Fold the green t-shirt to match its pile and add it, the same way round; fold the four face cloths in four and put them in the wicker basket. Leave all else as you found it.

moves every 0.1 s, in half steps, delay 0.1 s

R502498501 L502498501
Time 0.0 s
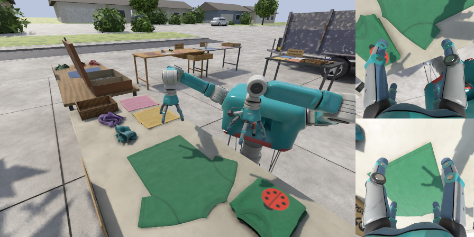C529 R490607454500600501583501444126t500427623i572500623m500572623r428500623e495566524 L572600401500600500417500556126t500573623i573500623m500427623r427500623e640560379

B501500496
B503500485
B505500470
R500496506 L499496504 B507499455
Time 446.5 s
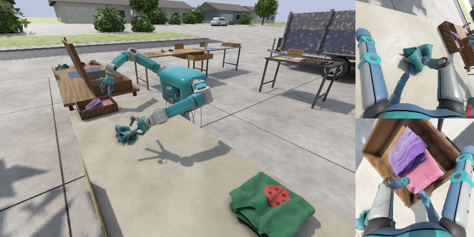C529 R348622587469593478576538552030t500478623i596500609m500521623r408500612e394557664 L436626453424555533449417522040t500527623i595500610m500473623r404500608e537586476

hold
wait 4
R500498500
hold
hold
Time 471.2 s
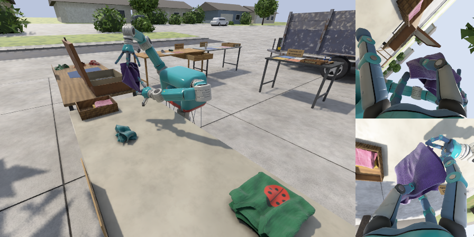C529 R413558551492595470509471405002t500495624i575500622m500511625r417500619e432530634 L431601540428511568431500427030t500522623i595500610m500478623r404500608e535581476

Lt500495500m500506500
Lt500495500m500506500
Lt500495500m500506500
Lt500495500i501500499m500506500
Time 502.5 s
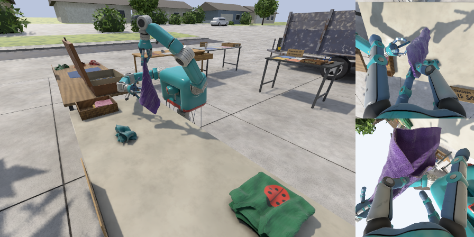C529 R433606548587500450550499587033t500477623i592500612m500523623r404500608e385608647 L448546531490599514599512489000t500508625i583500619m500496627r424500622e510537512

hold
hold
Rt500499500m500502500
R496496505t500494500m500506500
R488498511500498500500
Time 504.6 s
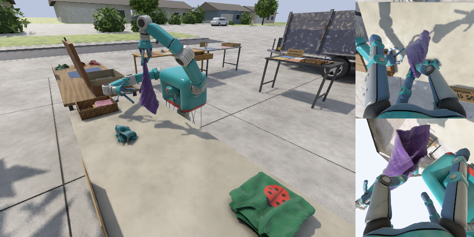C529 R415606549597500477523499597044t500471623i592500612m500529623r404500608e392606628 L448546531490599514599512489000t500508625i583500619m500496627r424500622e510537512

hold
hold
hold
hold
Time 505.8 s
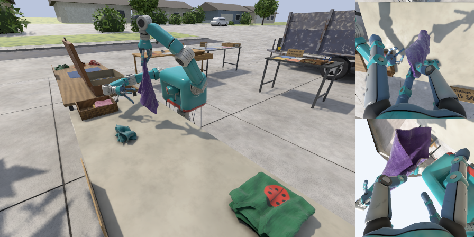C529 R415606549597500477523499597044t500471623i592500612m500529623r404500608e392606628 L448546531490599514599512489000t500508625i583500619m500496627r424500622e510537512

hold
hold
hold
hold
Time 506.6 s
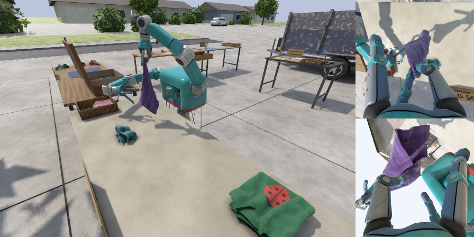C529 R415606549597500477523499597044t500471623i592500612m500529623r404500608e392606628 L448546531490599514599512489000t500508625i583500619m500496627r424500622e510537512

hold
hold
hold
hold
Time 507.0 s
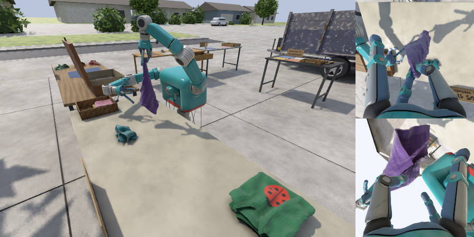C529 R415606549597500477523499597044t500471623i592500612m500529623r404500608e392606628 L448546531490599514599512489000t500508625i583500619m500496627r424500622e510537512

hold
hold
hold
hold
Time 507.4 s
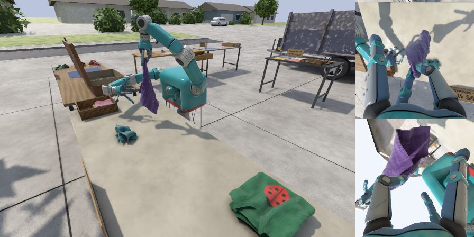C529 R415606549597500477523499597044t500471623i592500612m500529623r404500608e392606628 L448546531490599514599512489000t500508625i583500619m500496627r424500622e510537512

hold
hold
hold
hold
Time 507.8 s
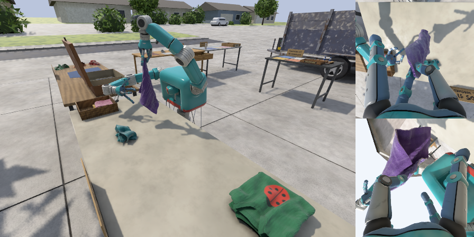C529 R415606549597500477523499597044t500471623i592500612m500529623r404500608e392606628 L448546531490599514599512489000t500508625i583500619m500496627r424500622e510537512

hold
hold
hold
hold
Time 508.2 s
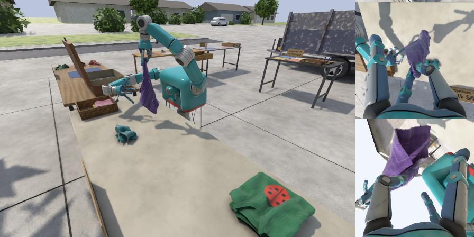C529 R415606549597500477523499597044t500471623i592500612m500529623r404500608e392606628 L448546531490599514599512489000t500508625i583500619m500496627r424500622e510537512

hold
hold
hold
hold
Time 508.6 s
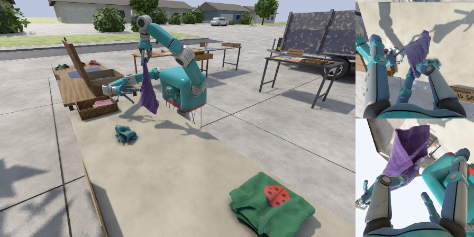C529 R415606549597500477523499597044t500471623i592500612m500529623r404500608e392606628 L448546531490599514599512489000t500508625i583500619m500496627r424500622e510537512

hold
R504496501
R510494501
R517492499500498500500
R525490498500496500500
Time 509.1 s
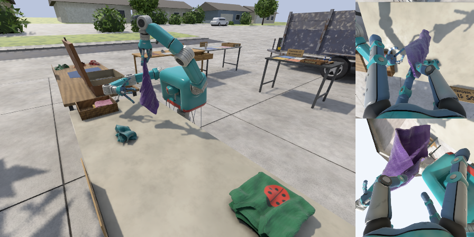C529 R416606549597500477523499597044t500471623i592500612m500529623r404500608e392606628 L448546531490599514599512489000t500508625i583500619m500496627r424500622e510537512

R532488496
R532488496500498500500
R534490497500496500500
R534494497
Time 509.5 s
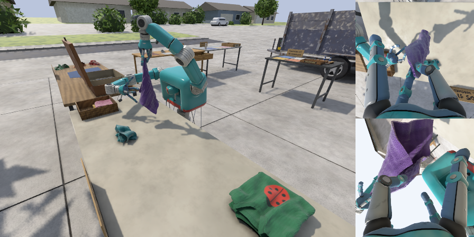C529 R423604548598500480520499598044t500471623i592500612m500529623r404500608e392606628 L448546531490599514599512489000t500508625i583500619m500496627r424500622e510537512

R532494496
R532494496
R532496496
R529498496
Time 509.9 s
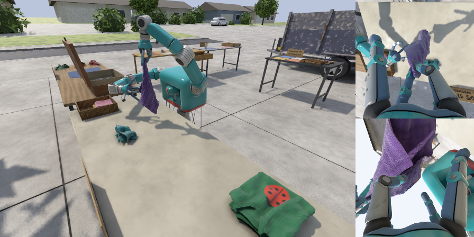C529 R430603547598500481519499598044t500471623i592500612m500529623r404500608e392606628 L448546531490599514599512489000t500508625i583500619m500496627r424500622e510537512

R521498497
R514496499
hold
hold
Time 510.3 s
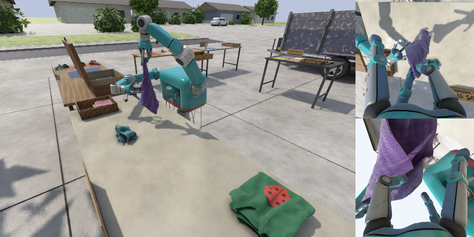C529 R434603546598500481519499598044t500471623i592500612m500529623r404500608e392606628 L448546531490599514599512489000t500508625i583500619m500496627r424500622e510537512

hold
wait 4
R502498501
Rt500504500m500496500
hold
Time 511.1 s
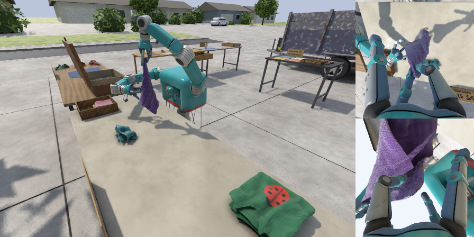C529 R434603546598500481519499598044t500471623i592500612m500529623r404500608e392606628 L448546531490599514599512489000t500508625i583500619m500496627r424500622e510537512

Rt500504500m500496500
Rt500504500m500496500
Rt500504500m500496500
Rt500504500m500496500
Rt500504500m500496500
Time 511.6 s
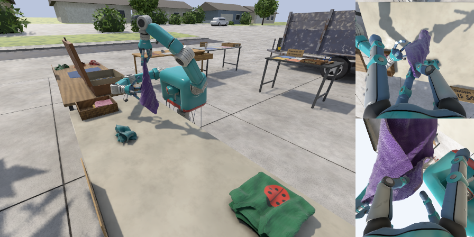C529 R434604546598500481519499598033t500477623i592500612m500523623r404500608e392606628 L448546531490599514599512489000t500508625i583500619m500496627r424500622e510537512

Rt500504500m500496500
Rt500504500m500496500
Rt500504500m500495500
Rt500504500m500495500
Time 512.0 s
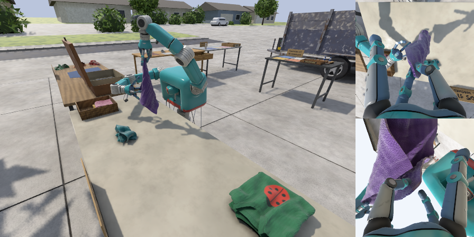C529 R434604546598500481519499598024t500482623i592500612m500519623r404500608e392606628 L448546531490599514599512489000t500508625i583500619m500496627r424500622e510537512

Rt500504500m500495500
Rt500504500m500495500
Rt500504500m500495500
Rt500504500m500495500
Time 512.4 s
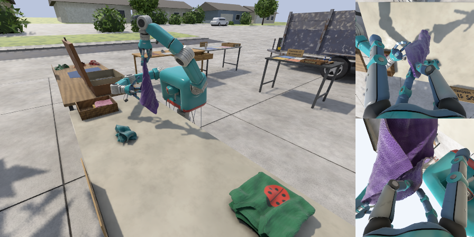C529 R434603546598500481519499598014t500487623i592500612m500514623r404500608e392606628 L448546531490599514599512489000t500508625i583500619m500496627r424500622e510537512

Rt500504500m500495500
Rt500504500m500495500
Rt500504500m500494500
Rt500505500m500494500
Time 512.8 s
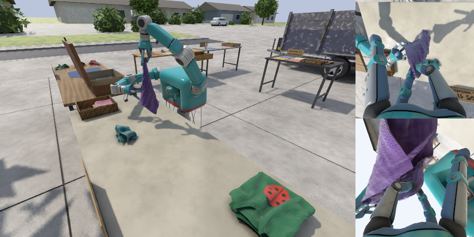C529 R434603546598500481519499598004t500491623i592500612m500509624r404500608e392606628 L448546531490599514599512489000t500508625i583500619m500496627r424500622e510537512

Rt500506500m500492502
Rt500507499m500491500
Rt500509498
Rt500509495m500486494r501500501
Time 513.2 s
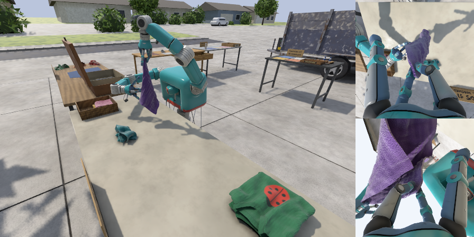C529 R434603546598500481519499598002t500493626i592500612m500508628r404500608e392606628 L448546531490599514599512489000t500508625i583500619m500496627r424500622e510537512

Rt500516490i501500499m500475487r504500504
Rt500522486i499500501m500466479r505500504
Rt500523485i496500503m500467478r505500504
Ri496500503r505500504
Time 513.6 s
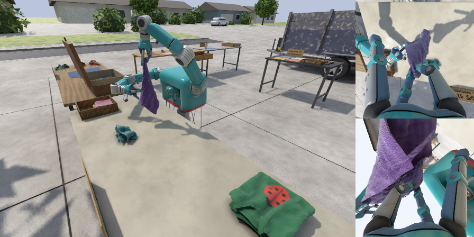C529 R434603546598500481519499598000t500492626i591500613m500505627r406500611e392606628 L448546531490599514599512489000t500508625i583500619m500496627r424500622e510537512

Ri496500503r505500504
Ri495500503r505500504
Rr506500504
Rr505500503
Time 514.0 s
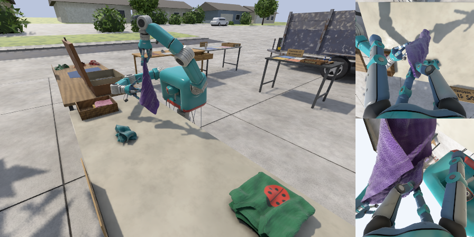C529 R434603546598500481519499598000t500492626i587500616m500505627r412500615e392606628 L448546531490599514599512489000t500508625i583500619m500496627r424500622e510537512

Ri496500502
Ri495500503r504500502
Rr504500502
Ri496500502r505500502
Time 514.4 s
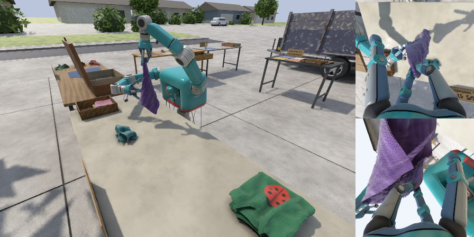C529 R434603546598500481519499598000t500492626i581500619m500505627r417500619e392606628 L448546531490599514599512489000t500508625i583500619m500496627r424500622e510537512

Ri498500501r504500502
Rr504500502
Ri499500500
Rr502500501
Ri499500500
Ri498500501
hold
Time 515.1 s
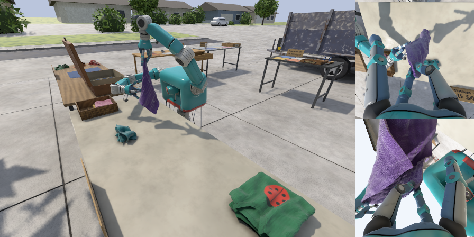C529 R434603546598500481519499598000t500492626i576500622m500505627r424500622e392606628 L448546531490599514599512489000t500508625i583500619m500496627r424500622e510537512

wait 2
R500496503500500503500 L502498501
R499496504502502504500e495486506
R495494509503504505500 L501500498500498500500
R491494511505504509500 L501502496500494500500
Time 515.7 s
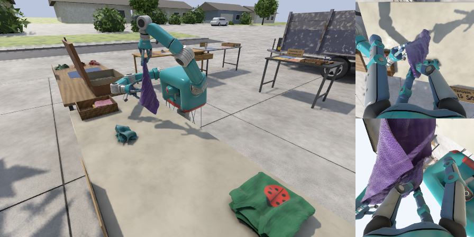C529 R433603547598502480520498598000t500492626i575500622m500505627r424500622e392605629 L448546531490599514599512489000t500508625i583500619m500496627r424500622e510537512

R488492514507506514500 L501506496497492500500
R487490515509508518500 L501506496497492500500
R484488523510510519500 L500508494498490499500
R481486523513510522500 L498512493498488499500
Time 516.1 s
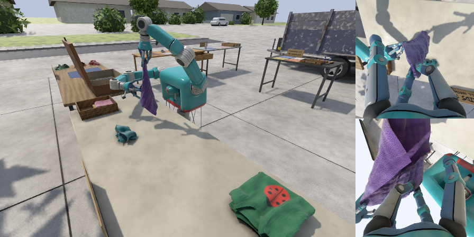C529 R430602550596514475526495597000t500492626i575500622m500505627r424500622e389600633 L448548530489599512599511495000t500508625i583500619m500496627r424500622e511538511

R477484525515512526500 L496514492497486500500
R478484526515514528500 L499514492497486500500
R477482528515514528500 L498516493498486499500e509500495
R477480528517514530500 L496518492498486499500
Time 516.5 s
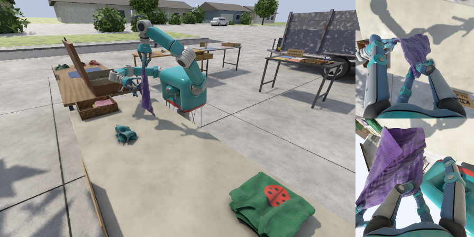C529 R425600555588535469536491593000t500492626i575500622m500505627r424500622e386589642 L447552528489599510599511505000t500508625i583500619m500496627r424500622e512539509

R478480526517514530500 L495518493497486500500
R479480524517514527500 L497518495497486500500
R478480523518514528500 L495520496496484499500
R479478522517514530500 L494520495496484499500
